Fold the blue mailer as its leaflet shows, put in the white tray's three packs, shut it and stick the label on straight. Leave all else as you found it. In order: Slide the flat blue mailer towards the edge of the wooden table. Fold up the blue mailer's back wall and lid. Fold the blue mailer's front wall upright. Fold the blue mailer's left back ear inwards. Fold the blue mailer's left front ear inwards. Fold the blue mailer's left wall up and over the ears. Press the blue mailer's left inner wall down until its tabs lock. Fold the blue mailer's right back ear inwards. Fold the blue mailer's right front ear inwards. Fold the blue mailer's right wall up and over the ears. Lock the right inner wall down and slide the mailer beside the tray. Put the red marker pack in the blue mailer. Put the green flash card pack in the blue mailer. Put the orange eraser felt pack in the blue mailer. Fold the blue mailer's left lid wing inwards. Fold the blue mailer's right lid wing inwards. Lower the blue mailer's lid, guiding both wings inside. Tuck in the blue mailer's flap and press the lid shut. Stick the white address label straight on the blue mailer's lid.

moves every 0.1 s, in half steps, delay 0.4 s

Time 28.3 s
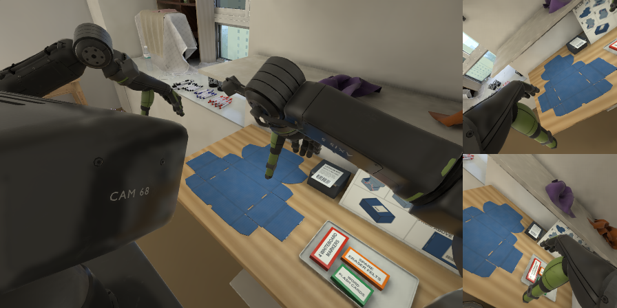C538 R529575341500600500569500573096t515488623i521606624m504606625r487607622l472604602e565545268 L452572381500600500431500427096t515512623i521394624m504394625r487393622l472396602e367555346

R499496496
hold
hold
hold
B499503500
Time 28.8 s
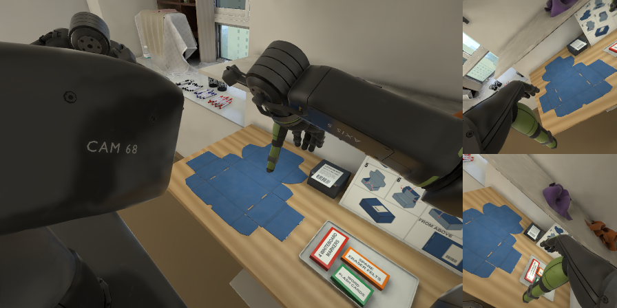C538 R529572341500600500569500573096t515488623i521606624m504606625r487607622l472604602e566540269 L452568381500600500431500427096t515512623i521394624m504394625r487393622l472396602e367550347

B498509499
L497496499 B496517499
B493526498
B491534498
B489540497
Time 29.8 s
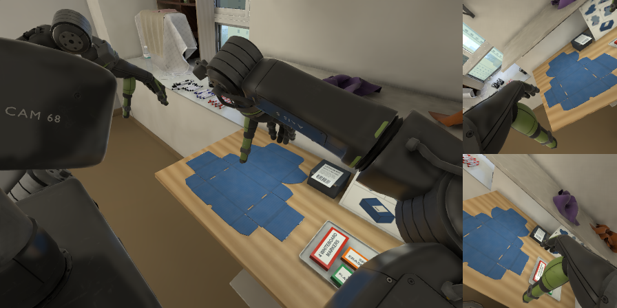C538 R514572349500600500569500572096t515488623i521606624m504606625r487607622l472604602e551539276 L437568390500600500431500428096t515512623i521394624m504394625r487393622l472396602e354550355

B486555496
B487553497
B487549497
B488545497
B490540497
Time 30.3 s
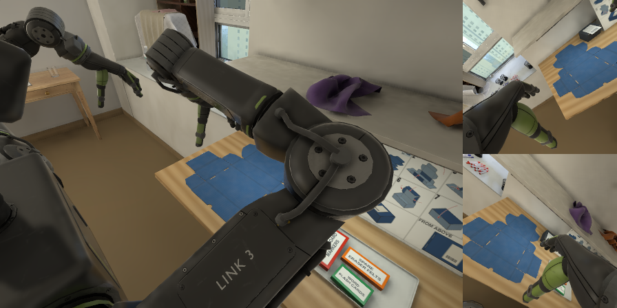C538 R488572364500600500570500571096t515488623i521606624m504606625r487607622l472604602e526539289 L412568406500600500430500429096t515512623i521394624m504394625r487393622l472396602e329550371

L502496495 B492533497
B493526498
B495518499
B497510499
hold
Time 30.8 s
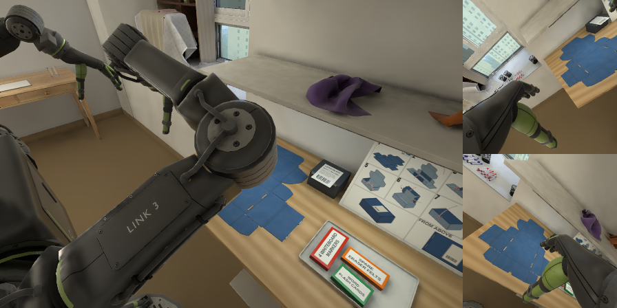C538 R467572376500600500571500570096t515488623i521606624m504606625r487607622l472604602e503540301 L391568419500600500429500430096t515512623i521394624m504394625r487393622l472396602e307549386

hold
hold
hold
hold
hold
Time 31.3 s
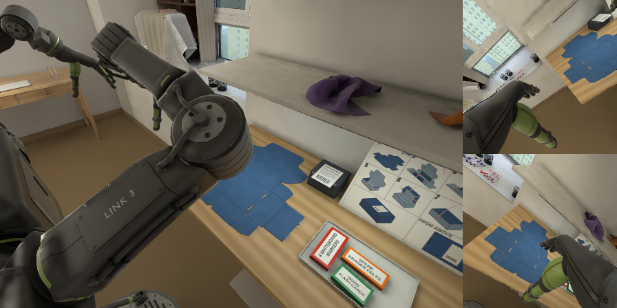C538 R461572379500600500571500570096t515488623i521606624m504606625r487607622l472604602e495540305 L386568423500600500428500430096t515512623i521394624m504394625r487393622l472396602e300549391

hold
hold
hold
R501498496 E493504
E471515
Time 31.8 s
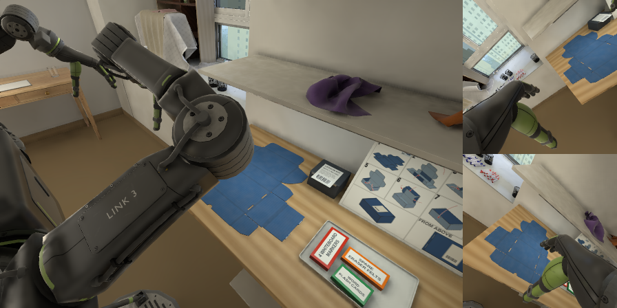C538 R461572379500600500571500570096t515488623i521606624m504606625r487607622l472604602e495539306 L386568423500600500428500430096t515512623i521394624m504394625r487393622l472396602e300550391

E441530
E416542
E409545
E425537
hold
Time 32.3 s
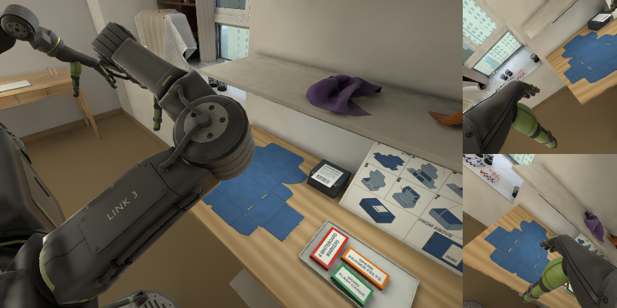C538 R461572379500600500571500570096t515488623i521606624m504606625r487607622l472604602e495539306 L386568423500600500428500430096t515512623i521394624m504394625r487393622l472396602e300550391

hold
hold
hold
hold
hold
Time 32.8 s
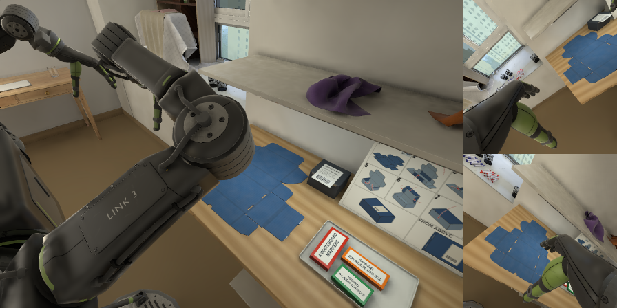C538 R461572379500600500571500570096t515488623i521606624m504606625r487607622l472604602e495539306 L386568423500600500428500430096t515512623i521394624m504394625r487393622l472396602e300550391

hold
Lt502499500i500498499
Lt527482502i501494497m500494499r500498500
Lt554452492i503477487m500480496r499489496l498497498
Lt557424473i505467478m500466488r497476488l495493495
Lt525411455i505467475m500466484r496472483l491486489
Lt489428459i503478480m500478486l490484485
Li501491491m500490491r498488490l493489489
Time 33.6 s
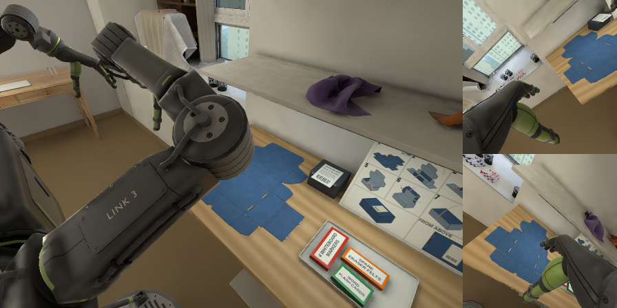C538 R461572379500600500571500570096t515488623i521606624m504606625r487607622l472604602e495539306 L386568423500600500428500430096t531503625i521393624m504390625r487392621l472396602e300550391

Lt482484492i501496495m501494494r499492492
Lt491495498m501495494r499494494l499497496
L500498497t496497499i500498497l499496495
L501500501
L503504508500502497500l499496495
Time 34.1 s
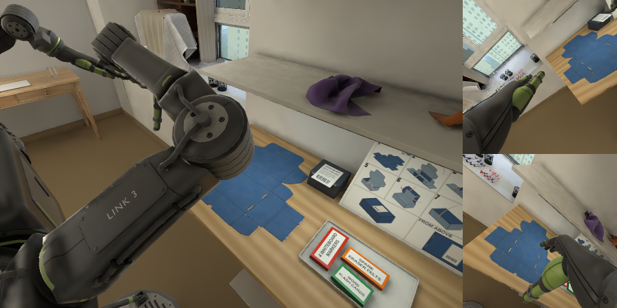C538 R461572379500600500571500570096t515488623i521606624m504606625r487607622l472604602e495539306 L386568423500600500428500430031t561400576i527357598m504351607r483360603l461382591e300550391

L506512520500502494500t501500500i500499498
L510520530500502494500t501500500e509538528
L515528537500504494500i500499498e513548535
L519536544498506493500t501500500e518558539
L526544548500506492500t499500500e525568543
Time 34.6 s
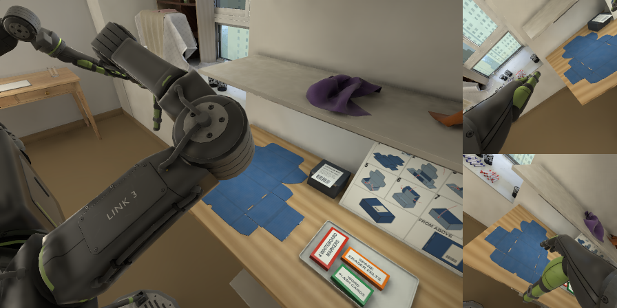C538 R461572379500600500571500570096t515488623i521606624m504606625r487607622l472604602e495539306 L386569425501600499428501431029t556396575i526357598m505347602r482355598l461380589e300551392

L535556550498506493500e530576543
L542566549500508494500t497499500e537584542
L550578546500508494500t498499500e546588542
L562584540500510494500t498499500
L570590531500510497500t501500500
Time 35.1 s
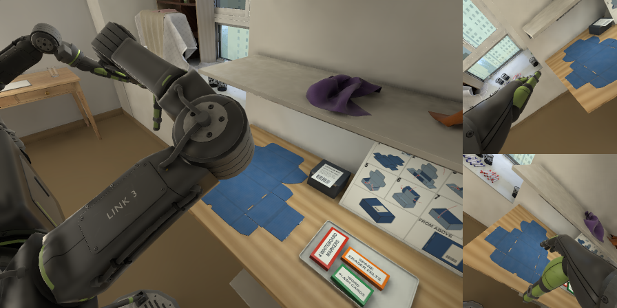C538 R461572379500600500571500570096t515488623i521606624m504606625r487607622l472604602e495539306 L392580437508600498425505434029t557397574i526359600m505347602r482355598l461379588e304565402

L578594520503512500500e567586526
L585594507503514500500e574588519
L588592496503514500500t501500500e577584510
L589588486504516501500e575576503
L589580474506516503500t499500500e576566499
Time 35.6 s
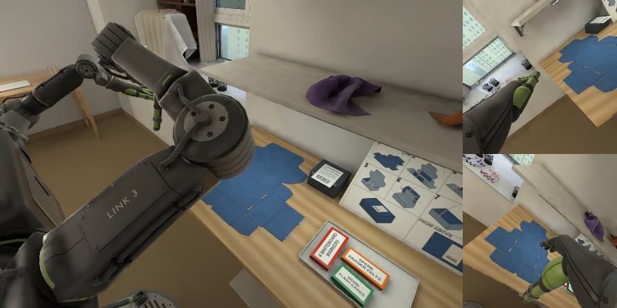C538 R461572379500600500571500570096t515488623i521606624m504606625r487607622l472604602e495539306 L408604449511599495420506441028t555396575i526359600m505347602r482355598l461379588e317588412

L587570467507516501500t497499500e573560493
L580560463507516501500e569552489
L571550461507514501500t499499500e562542488
L562540462507512501500t501500500e554532488
L550530468506512503500e545526488
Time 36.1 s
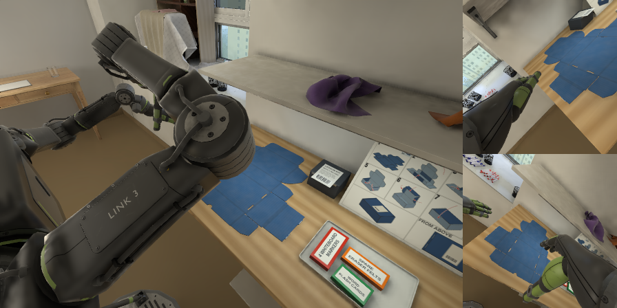C538 R462572379500600500571500570096t515488623i521606624m504606625r487607622l472604602e495539306 L432628446509600497411506454029t557397574i526359600m505347602r482355598l461379588e339610415

L538520475504508501500t499500500e534518491
L524510481503506500500t499500500e521512493
L511502488t501500500
hold
Lt501500500
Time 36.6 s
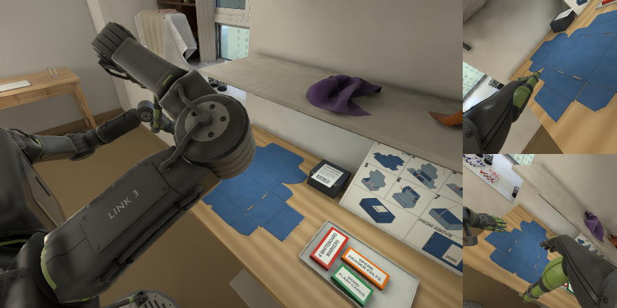C538 R461572379500600500571500570096t515488623i521606624m504606625r487607622l472604602e495539306 L450641437506600501406506466028t555396574i526359600m505347602r482355598l461379588e355621412

L499498499
hold
Lt501500500
L500496497
L500494494
Lt499500500
Lt498499500l500501500
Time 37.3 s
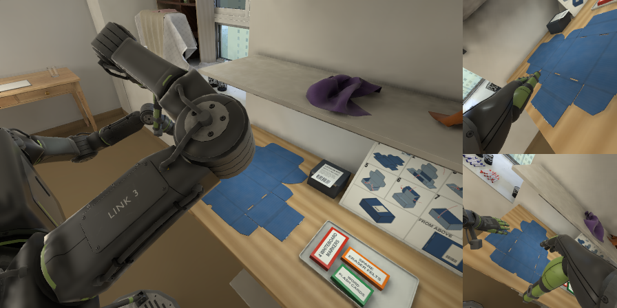C538 R461572379500600500571500570096t515488623i521606624m504606625r487607622l472604602e495539306 L452642436506600502406507468029t556396574i526359600m505347602r482355598l461379588e357622411

hold
Lt499500500
Ll499496495
Rt518509502i501507497m500503500r500501500
Rt548539497i502520490m500516497r499508497l499502499
Rt559569479i504529482m500529491r498521491l496506496
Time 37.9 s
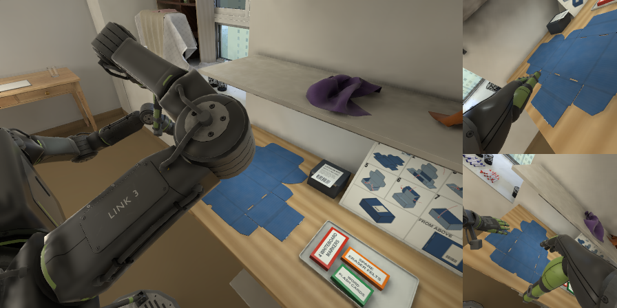C538 R461572379500600500571500570096t515488623i521606624m504606625r487607622l472604602e495539306 L452642435506600502406507468028t556396574i526359600m505347602r482355598l461381590e357622411

Rt537588459i505531476m500537482r497526486l492512490 Lt499499500
Rt499579455m501530481r496526482l491514487
Rt482550470m501515488r497516486l492513486
Rt482524485m500507493r498510491l495509490
Rt490509495i500503496r499505495 Lt501500500
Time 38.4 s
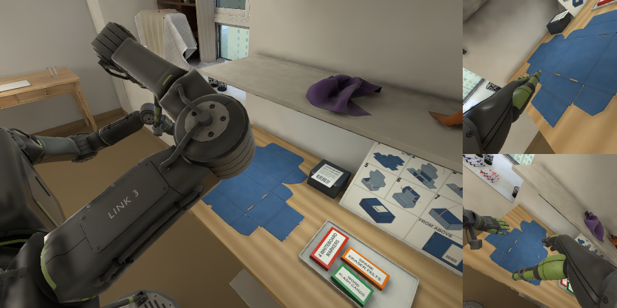C538 R461572379500600500571500570086t562522620i523623616m504623622r487616619l471606601e495539306 L452642435506600502406507468029t556397574i526359600m505347602r482355598l461379588e357622411

Rt493503499
R497500497500500503500
R491504497500498508500 Lt499500500
R483510497500498514500
R473514499500498523500e507514501
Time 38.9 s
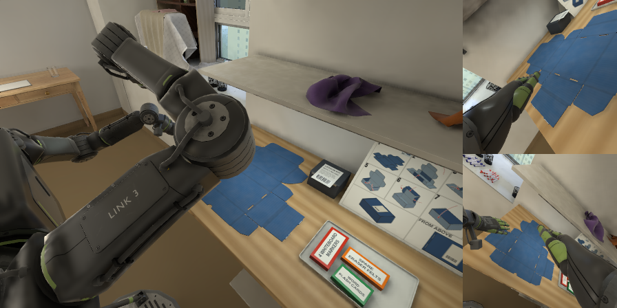C538 R461572379500600500571500570029t560602574i527641600m504653603r482644599l461620589e495539306 L452642435506600502406507468028t556396574i526359600m505347602r482355598l461379588e357622411

R463518501501496531500e510516498
R455520498498496540500t500501500e513524498 Lt498499500
R445516497498496548500e516530498 Lt501500500
R435510495498498557500e518534498 Lt501500500
R429500493497500567500e520538497
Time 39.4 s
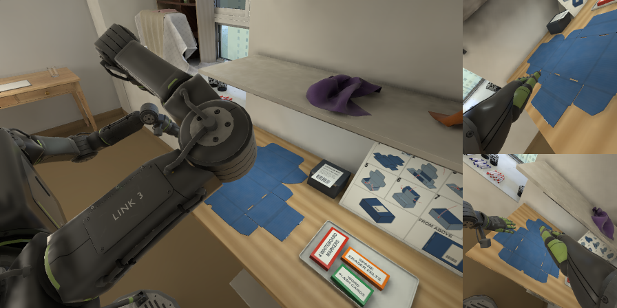C538 R457574379490599500570508571029t555603574i526641600m504654602r482645598l461621588e496541306 L452642435506600502406507468029t556397574i526359600m505347602r482355598l461379588e357622411

R425488491494502575500e521546495
R425472491491506581500e521550495 Lt501501500
R431454491489510586500t501500500e521552493
R442434494485514594500e522558488 Lt499500500
R462418499481518601500e521564487
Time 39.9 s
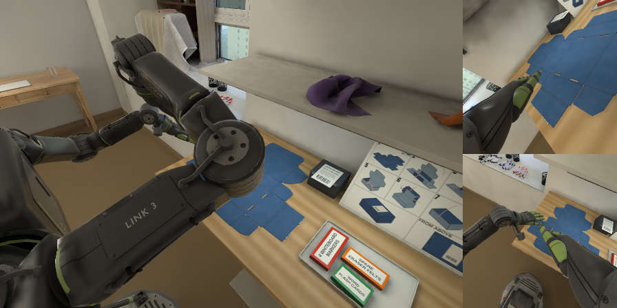C538 R439577379444583497556541572028t555604574i526641600m504654602r482645598l461621588e500549305 L452642435506600502406507468029t557396574i526359600m505347602r482355598l461379588e357622411

R486402506475520607500e518566487
R514394514469522609500t499501500e518570481
R550394523464526612500e515570481
R585404532460526614500e512572476 Ll500501500
R618424542454526617500e509572473
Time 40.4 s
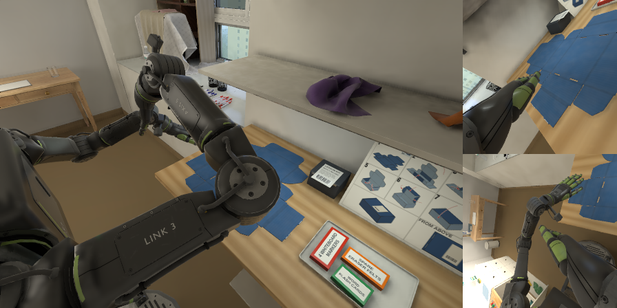C538 R421560379401513500510579560028t557604574i526641600m504654602r482645598l461621588e506563303 L452642435506600502406507468029t556396574i526359600m505347602r482355598l461379588e357622411

R645452548448526617500e508568469
R666488549445524617500e504570467 Ll499496495
R679526548441522618500e499572466
R680568544440522617500e497568466
R673606534438522616500
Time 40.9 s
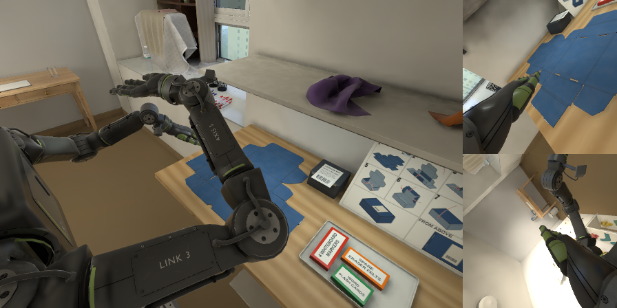C538 R439531388442426534437567538028t555604574i526641600m504654602r482645598l461621588e509581297 L452642435506600502406507468029t555396574i526359600m505347602r482355598l461381590e357622411

R659640520438520616500
R641668500438520616500e489560456
R617684480438520610500e488556455
R594686460441520601500e486548454
R575674442446524593500e486540454
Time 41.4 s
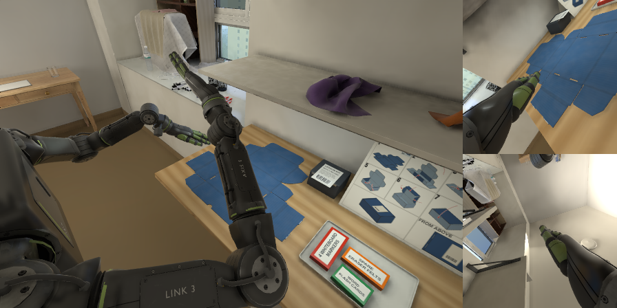C538 R490543403535448578407494537028t555604574i526641600m504654602r482645598l461621588e510598288 L452642435506600502406507468029t555396574i526359600m505347602r482355598l461379588e357622411

R560656427452526584500e488532455
R548636419456528574500e491526458
R541614412459530563500e491520461
R535596409463530556500e489518465
R531580410467530549500e492512468
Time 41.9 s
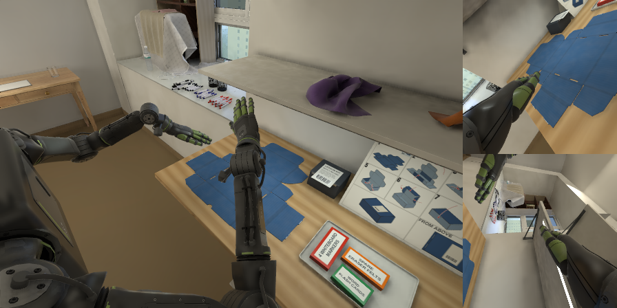C538 R521595397555545570452448571028t556604574i526641600m504654602r482645598l461621588e506612275 L452641435506600502406507468029t555396574i526358600m505347602r482355598l461379588e357622411

R525566416471530542500e494508472
R521552423474528533500e494504475
R519542429478524529500e495504479
R513532438481520523500e497504483
R508524449485518519500e497502486
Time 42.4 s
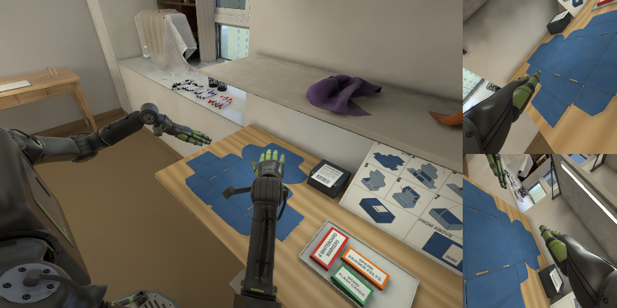C538 R532628372527590533504465593028t556604574i526641600m504654602r482645598l461621588e504617263 L452642435506600502406507468029t555396574i526358600m505347602r482355598l461379588e357622411

R506514462489514514500e497500492
R504510473492510509500
R500504486496504504500
hold
hold
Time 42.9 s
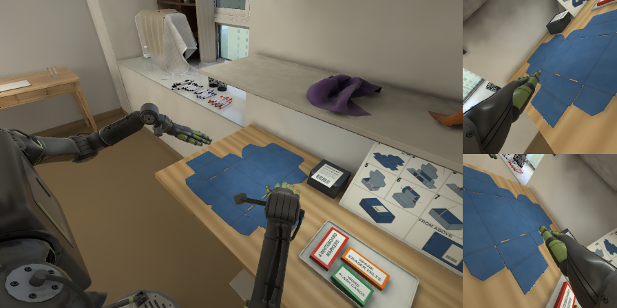C538 R536640353507599511531488594028t556604574i526641600m504654602r482645598l461621588e502619256 L452642435506600502406507468029t555396574i526358599m505347602r482355598l461379588e357622411

Ll500501500
hold
hold
R496496499 Ll499496495
hold
hold
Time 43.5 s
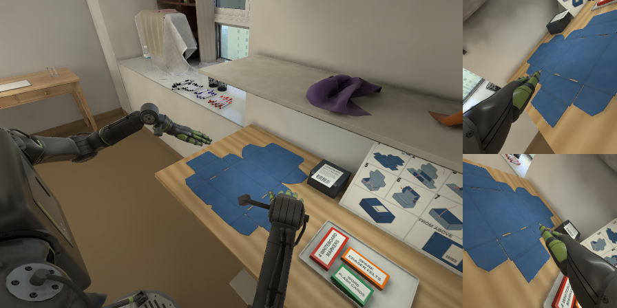C538 R536642349502600507535493593028t556604574i526641600m504654602r482645598l461621588e502618255 L452642435506600502406507468029t555396574i526358599m505347602r482355598l461379588e357622411

R500500500 L500500500
R507514507497500500500 L507514507
R514530520 L520534517
R526550533496500501500 L533556526500498503500
R533564540496500501500 L543568530499498504500i501498497
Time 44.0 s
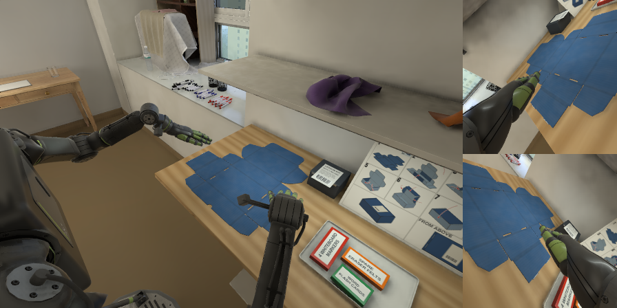C538 R536642349502600507535493593028t556604574i526641600m504654602r482645598l461621588e502618255 L452642435506600502406507468029t555396574i526358599m505347602r482355598l461380588e357622411

R527560532497500500500 L537564528
R519548521499500499500 L524552518501500501500
R509540511 L513540510
R506536506 L507536507
R504534504 L503536506
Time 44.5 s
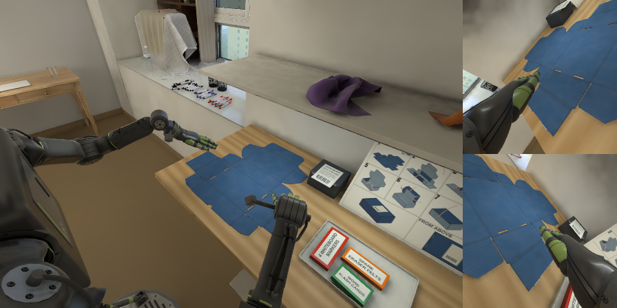C538 R541652356501600504535496593028t556604574i526641600m504654602r482645598l461621588e502621264 L459653440504600501406504467029t555396574i526358599m505347602r482355598l460379588e365624409

R504532504 L503534506
R501518501 L503520503
Li500499498
R499506499 Li500499498m499501501
Ri501501497 Li500499498
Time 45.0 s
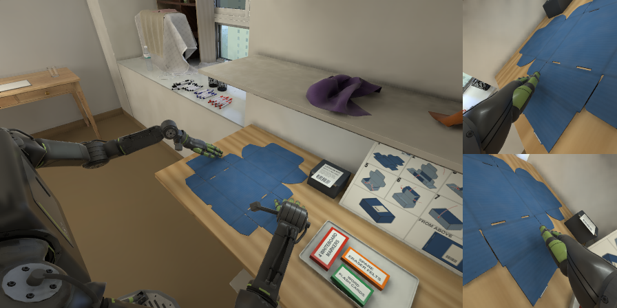C538 R545664360501600503535497594028t556604574i526641600m504654602r482645598l461621588e500623270 L463666444503600502406503467029t555396574i527359600m505347602r482355598l460379588e370627407

R496504499 L497504497i500499497
R484504496i501501497m501499501 L495502485i500498497m500501502
R472502495i501501497l500502497 L490500473i501499496
R469502489i503501497m501498501 L484500471i502499496
R470502482i503501497m501499501 L478498476i501502499
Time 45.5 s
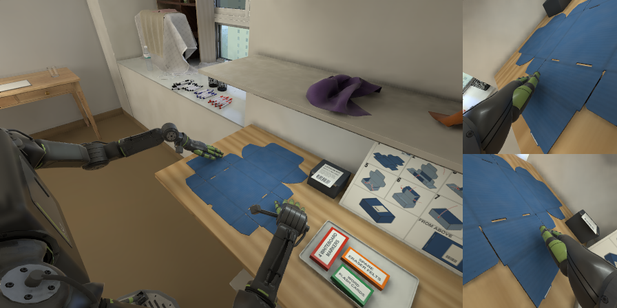C538 R545666360502600505535495593029t556604574i526643598m504654601r482645598l461621588e499624270 L464668445505600502406505467029t555396574i527358599m504347601r482355598l460379588e370627406

R464500474i503501496m501498502l499502497 L467498474i501500499
R453500465i502501495 L454498467499500501500i500501503l500501500
R441500457i502500497m500497503 L441500457i500500502
R434500450i500499501 L434500450i499502503m501503503
R430500446i499502500 L431500447i500499500l499496495
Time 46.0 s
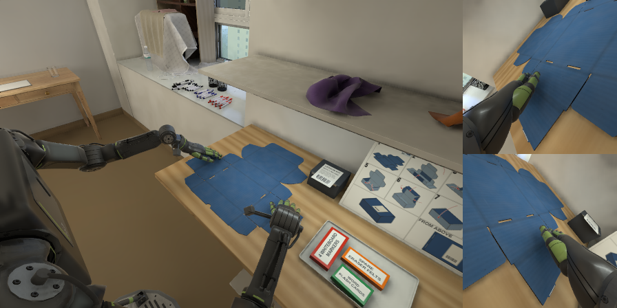C538 R540667358502600504536495593030t556604574i526644597m504655600r482645598l461621588e498626266 L462668440504600502406505467030t555396574i527357595m504345600r482355598l460379588e366629405

R430500446i499501501 L431502447i500499500
R430500449i499498503m501497504 L431502447
R431500450i499497504m501496504 L434500450m501503503
R440500453 L440500456i500499498
R448500461m502496505 L450502463m501503504
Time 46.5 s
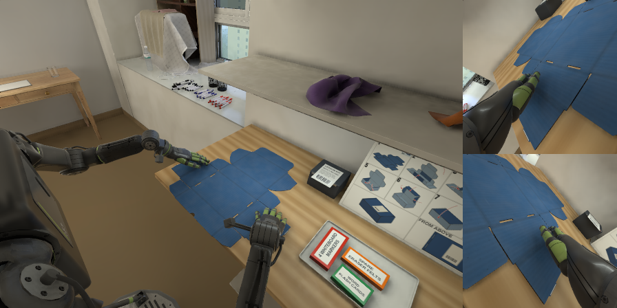C538 R525667347502600504536496593030t556604574i528645594m504655600r482645598l460621588e494628250 L446668428505600502406505467030t555396574i527357597m504346601r482355598l461381590e348631402

R461500471m502496505 L463502472
R474500481 L476502482i500500499
R487502490 L490502490i500501500
R494502494 L496502496i500499499m501503503
Li500499498
